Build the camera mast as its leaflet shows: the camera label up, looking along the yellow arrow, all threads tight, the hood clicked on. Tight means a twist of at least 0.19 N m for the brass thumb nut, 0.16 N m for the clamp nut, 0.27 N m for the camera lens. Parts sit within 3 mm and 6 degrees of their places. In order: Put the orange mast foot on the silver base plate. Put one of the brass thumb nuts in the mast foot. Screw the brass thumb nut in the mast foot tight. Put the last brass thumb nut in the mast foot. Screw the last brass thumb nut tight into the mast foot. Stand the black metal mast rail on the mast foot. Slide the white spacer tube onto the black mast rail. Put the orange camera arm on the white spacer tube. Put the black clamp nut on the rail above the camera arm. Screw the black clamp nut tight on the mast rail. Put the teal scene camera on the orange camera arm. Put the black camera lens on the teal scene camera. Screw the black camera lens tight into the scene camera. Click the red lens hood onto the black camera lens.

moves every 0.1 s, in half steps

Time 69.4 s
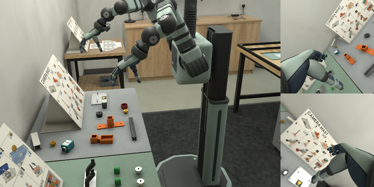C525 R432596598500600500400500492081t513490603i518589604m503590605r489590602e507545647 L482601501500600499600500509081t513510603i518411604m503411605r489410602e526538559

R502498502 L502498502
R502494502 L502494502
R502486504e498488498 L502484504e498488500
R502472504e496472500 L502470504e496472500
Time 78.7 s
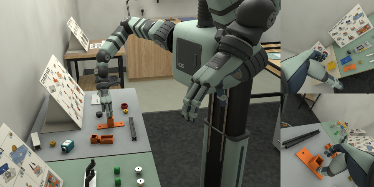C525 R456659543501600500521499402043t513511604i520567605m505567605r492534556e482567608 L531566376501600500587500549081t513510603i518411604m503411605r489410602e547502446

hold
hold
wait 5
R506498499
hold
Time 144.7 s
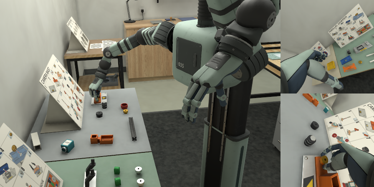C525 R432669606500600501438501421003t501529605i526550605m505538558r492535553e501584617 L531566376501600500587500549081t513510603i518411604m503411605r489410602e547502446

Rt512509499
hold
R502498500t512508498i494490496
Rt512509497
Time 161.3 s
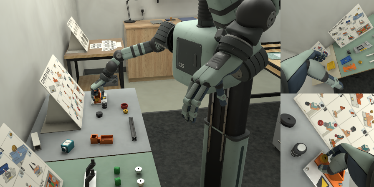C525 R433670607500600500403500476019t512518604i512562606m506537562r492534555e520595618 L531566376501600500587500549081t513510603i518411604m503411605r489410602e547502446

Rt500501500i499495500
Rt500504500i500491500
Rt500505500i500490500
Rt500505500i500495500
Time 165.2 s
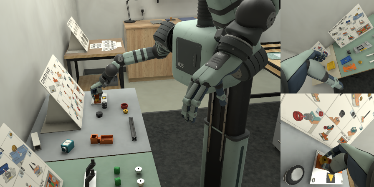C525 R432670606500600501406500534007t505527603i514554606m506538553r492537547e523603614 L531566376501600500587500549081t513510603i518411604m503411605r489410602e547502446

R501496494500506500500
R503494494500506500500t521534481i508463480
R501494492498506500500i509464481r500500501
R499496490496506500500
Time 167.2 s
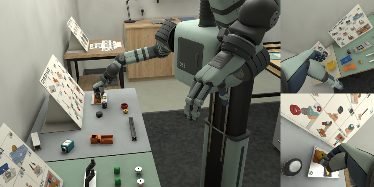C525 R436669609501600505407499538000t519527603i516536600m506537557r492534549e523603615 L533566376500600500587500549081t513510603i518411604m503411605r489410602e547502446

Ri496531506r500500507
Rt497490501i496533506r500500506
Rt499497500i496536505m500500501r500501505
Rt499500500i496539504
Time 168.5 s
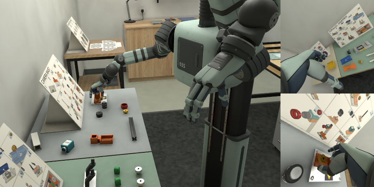C525 R432669607500600504407498537035t513516604i512590603m505537563r492534556e522603615 L531566376501600500587499550081t513510603i518411604m503411605r489410602e547502446

Ri500477503r500500499
Ri500473503
Ri500482500
hold
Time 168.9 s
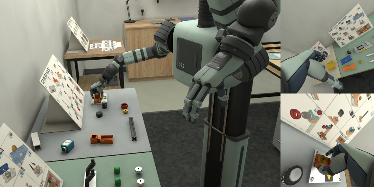C525 R433669607500600505407498537023t513516604i512566606m505537563r492534555e522603615 L532566376501600500587500549081t513510603i518411604m503411605r489410602e547502446

Ri500497500
hold
hold
Ri500499500r500500501
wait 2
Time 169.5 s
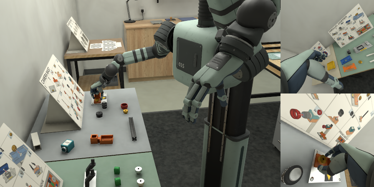C525 R433669607500600505407499537021t513516604i512563606m505536563r492533555e522603615 L531566376501600500587500549081t513510603i518411604m503411605r489410602e547502446

R504498498
R502490496496502500500
R500480498
R500476498
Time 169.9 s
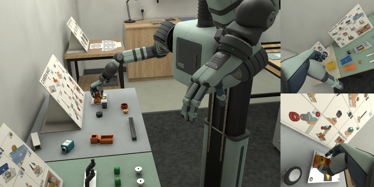C525 R433666607500600503408499538021t513516604i512563606m505536563r492534556e522603615 L531566376501600500587500549081t513510603i518411604m503411605r489410602e547502446

R501476494494500501500
R501478490490500501500
R501486492
hold
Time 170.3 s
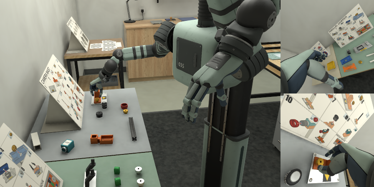C525 R432663605500600499408500538021t513516604i512563606m505536563r492534556e522602615 L531566376501600500587500549081t513510603i518411604m503411605r489410602e547502446

hold
hold
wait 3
R502510500500498500500e504510496
R502522502502498500500
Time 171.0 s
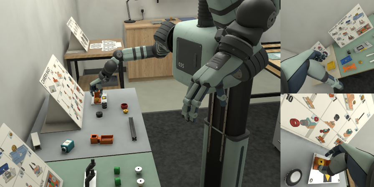C525 R432665605500600499407500537021t513516604i512563606m505536563r492534556e522603615 L531566376501600500587500549081t513510603i518411604m503411605r489410602e547502446

R502524502
R502518502
R504512500
R504508500
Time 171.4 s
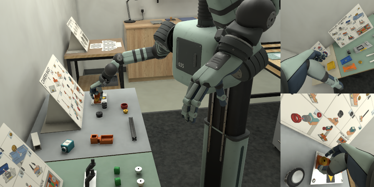C525 R432669606500600499407500537021t513516604i512563606m505536563r492534556e522604614 L531566376501600500587500549081t513510603i518411604m503411605r489410602e547502446

hold
hold
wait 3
R502500502500498502500i500498499
R502500502500492502500t500506499i501492498m500500499r500500499
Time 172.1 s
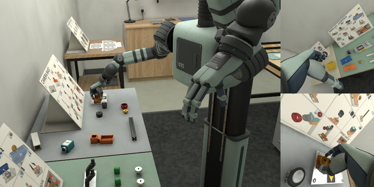C525 R432669606500600500407500537021t513516604i512563605m505536563r492533556e522604614 L531566376501600500587500549081t513510603i518411604m503411605r489410602e547502446

R502500502500466500500t501515497i502484496m500500497r500500498e505486507
R502500500500436500500t502524494i503477493r500500497
R504500500500422500500t499496501i499506501m500500501r500500501
R504498500500422500500t499492502i499508502e478464515
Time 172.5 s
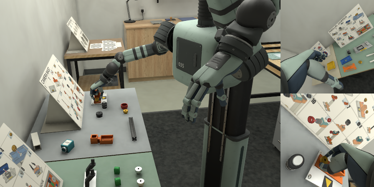C525 R432669606500600500400500497010t514524603i513556604m505536560r492533553e522598617 L531566376501600500587500549081t513510603i518411604m503411605r489410602e547502446

R504498500500422500500t498491502i499509502m500500502
R502498498500426502500t499495501i500505501
R502498498500452502500t500499500i500501500
R502498498498480500500t500501499i500498499
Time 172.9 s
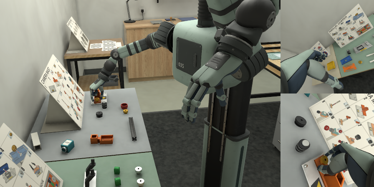C525 R432670606499600500413500450022t512516605i512564606m505536562r492533556e514590619 L531566376501600500587499549081t513510603i518411604m503411605r489410602e547502446

R504496498500494500500
R504496500500498500500i500498500
hold
hold
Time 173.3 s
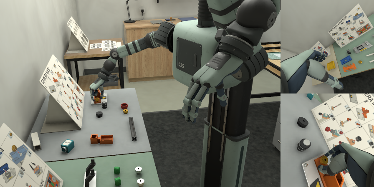C525 R433669606500600500415500447020t513517604i512562605m505536562r492533556e513590619 L531566376501600500587500549081t513510603i518411604m503411605r489410602e547502446

hold
hold
hold
hold
Rt500503500i500496500
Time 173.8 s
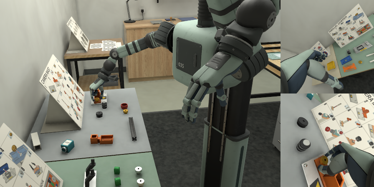C525 R433669606500600500415500447020t513517604i512562606m505536562r492533556e513590619 L531566376501600500587500549081t513510603i518411604m503411605r489410602e547502446

Rt500504500i500494500
Ri500494500
Rt500504500i500494500
Rt500503500i500499499
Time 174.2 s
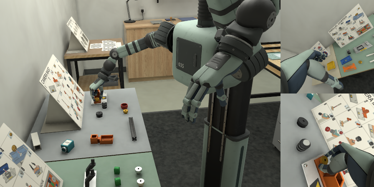C525 R432669606500600500415500447013t513521604i512557606m505536562r492533556e513590619 L531566376501600500587500549081t513510603i518411604m503411605r489410602e547502446

Rt500503500i500499499
Rt500504500
Rt500502499i501495499
Rt501507498i502489498m500500498r500500498
Rt501511497i502484496m500500497
Rt501512497i502484496r500500497
Rm500500497
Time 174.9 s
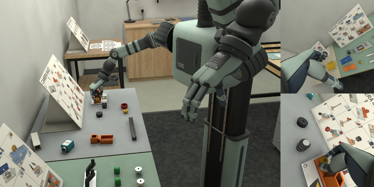C525 R432669606500600500415500447010t513523604i513555605m505536559r492533553e513590619 L531566376501600500587500549081t513510603i518411604m503411605r489410602e547502446

R504498500m500500497r500500498
Rr500500498
Rm500500497r500500498
R504498500500502500500t502521493i504477491r500500498
R504498500502508500500t504532485i507468483m500500498r500500498
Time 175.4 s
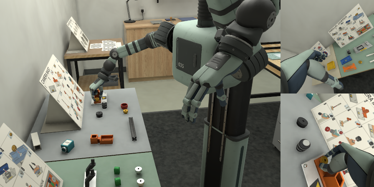C525 R432669606500600500414500448009t513524604i513554605m505536555r492534550e513590619 L531566376501600500587500549081t513510603i518411604m503411605r489410602e547502446

R502498500502514500500t504533485i507467482m500501498r500500498
R502498500500518500500t505534484i507466481r500501498e514516496
R502496500500524500500t505533484
R502498500500526500500i507466482m500501499r500501499
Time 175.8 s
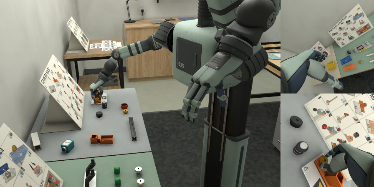C525 R432669606500600500407500462009t512524604i513554605m505537554r492534548e516593619 L531566376501600500587500549081t513510603i518411604m503411605r489410602e547502446

R502498500500526500500
R504498500500528500500
R502498500500526500500r500501499
R502498500500520500500
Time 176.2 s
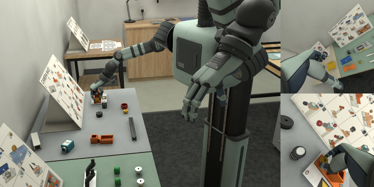C525 R432669606500600500402500481009t512524604i513554605m505538553r492535548e520595618 L531566376501600500587500549081t513510603i518411604m503411605r489410602e547502446

R502498500500518500500
R502498500500518500500e509514495
R502498500500518500500
R502498500500516500500
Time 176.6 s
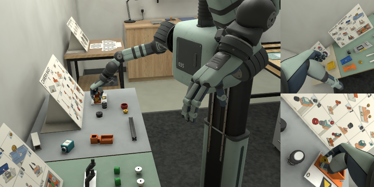C525 R432669606500600500400500494010t512524604i513554605m505538553r492536547e521597617 L531566376501600500587500549081t513510603i518411604m503411605r489410602e547502446

R502498500500516500500
R502498500500518500500
R502498500500518500500
R504498500500516500500
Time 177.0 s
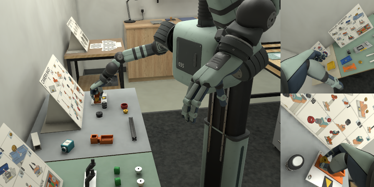C525 R432669606500600500400500507010t512524604i513554605m505538553r492536547e522599617 L531566376501600500587500549081t513510603i518411604m503411605r489410602e547502446

R504498500500516500500
R502498500500518500500
R502498500500518500500e501514494
R502498500500518500500
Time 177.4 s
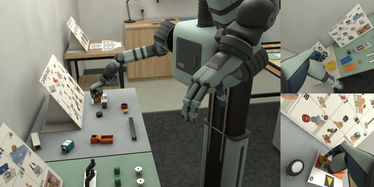C525 R432669606500600500402500520009t511524604i513554605m505538553r492536547e522601616 L531566376501600500587500549081t513510603i518411604m503411605r489410602e547502446

R502498500500512500500t507534484r500501500
R502498502500506500500
hold
hold
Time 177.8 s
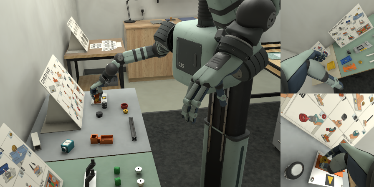C525 R432669606500600500403500524010t512524604i513554605m505538553r492536547e522602615 L531566376501600500587500549081t513510603i518411604m503411605r489410602e547502446

Rt505527489i504474488
Rt501510497i501490497
Rt499500500i499500500
Rt499499500i499501500
hold
Rt500500499i500501500
Rt500498500i500502500
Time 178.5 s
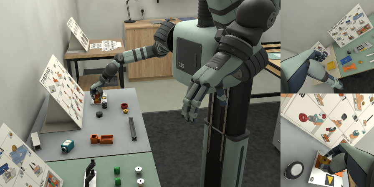C525 R432669606500600500403500524014t512521604i513557606m505538553r492536547e522602615 L531566376501600500587500549081t513510603i518411604m503411605r489410602e547502446

Rt500494500i500506500m500499503r500499502
Rt501494500i500507499m500499506r500498505
Rt501496500i500504499m500498506r500498506
Rt501499500i500501500m500499506r500498505
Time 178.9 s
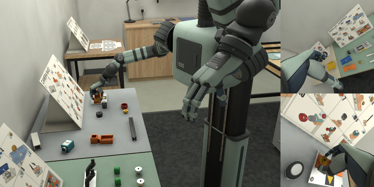C525 R432669606500600500403500524021t512516604i513563605m505536559r492534552e522602615 L531566376501600500587500549081t513510603i518411604m503411605r489410602e547502446

Rr500499504
Rt500501500m500500503
R502498500r500500503
hold
Rr500501502
hold
Ri500499500
hold
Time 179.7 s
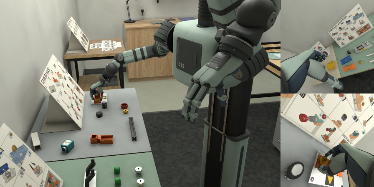C525 R432669606500600500403500524020t512517604i513562606m505536562r492534556e522602615 L531566376501600500587500549081t513510603i518411604m503411605r489410602e547502446

R500500500502494500500
R502500500502468502500
R502498500500440500500r499501500e495474513
R502498502498428500500r500500499
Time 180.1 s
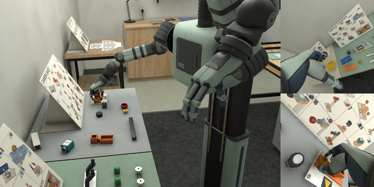C525 R432669606500600501400500494020t512517604i513561606m505536562r491534557e522598617 L531566376501600500587500549081t513510603i518411604m503411605r489410602e547502446

R502498500498428500500
R504498498500428500500
R504498498500426502500
R502498498500426502500e435464496
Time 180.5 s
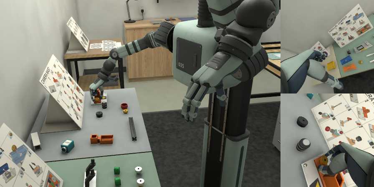C525 R432670606500600501419500442020t512517604i513561606m505536562r492534556e512589619 L531566376501600500587500549081t513510603i518411604m503411605r489410602e547502446

R502498498500432500500
R502496500500456500500
R504496500500482500500
R506496499500494500500
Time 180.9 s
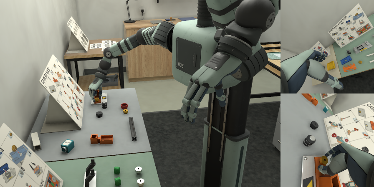C525 R432669606500600500438500422020t512517604i513561606m505536562r492534556e502584617 L531566376501600500587499549081t513510603i518411604m503411605r489410602e547502446

hold
hold
hold
hold
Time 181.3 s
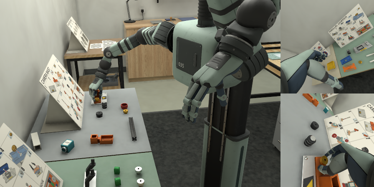C525 R432669606500600500438500421020t512517604i513561606m505536562r492534556e502584617 L531566376501600500587500549081t513510603i518411604m503411605r489410602e547502446

hold
Rt500501500i500497500
Rt500504500i500494500
hold
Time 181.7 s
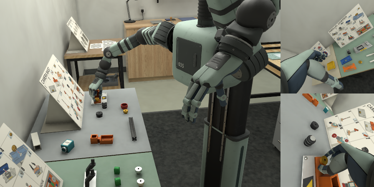C525 R432669606500600500438500421016t512518604i513558606m505536562r492534556e502584617 L531566376501600500587500549081t513510603i518411604m503411605r489410602e547502446

Rt500504500i500494500
Rt500504500i500499499
Rt500504500
Rt500504500
Rt500502499i500495499
Rt501506498i501489498m500500498r500500498
R502498498t501511497i502484496m500500497
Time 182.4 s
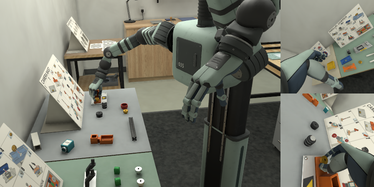C525 R432669606500600500438500421011t513523604i513556605m505536562r492534555e502584617 L531566376501600500587500549081t513510603i518411604m503411605r489410602e547502446

Rt501512497i502484496r500500497
Rt501513497m500500497
Rm500500497r500500498
Rr500500498
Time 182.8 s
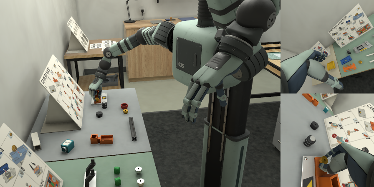C525 R432669606500600500438500421010t513523604i513554605m506536557r492534552e502584617 L531566376501600500587500549081t513510603i518411604m503411605r489410602e547502446

Rm500500497r500500498
Rt501517495i503483494r500500498
R504498500498504500500t503527489i505473487m500500498r500500498
R504498500498510500500t504533485i507467483m500501498r500500498
R504496500500518500500t505534484i507466482r500501498
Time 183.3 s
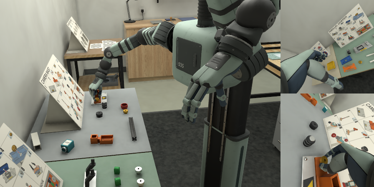C525 R432669606500600499435499424009t512524604i513554605m506536555r492534549e503585618 L531566376501600500587500549081t513510603i518411604m503411605r489410602e547502446

R504496500500522500500
R504498500500524500500m500501499r500501499
R502498500500526500500r500501499
R502496502500528500500
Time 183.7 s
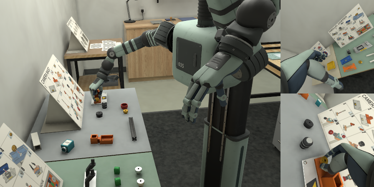C525 R432669606500600500423500436009t510524604i513554605m506538553r492535548e509588619 L531566376501600500587500549081t513510603i518411604m503411605r489410602e547502446

R502496502500528500500
R502498502500524500500
R502496502500520500500
R502496502500518500500
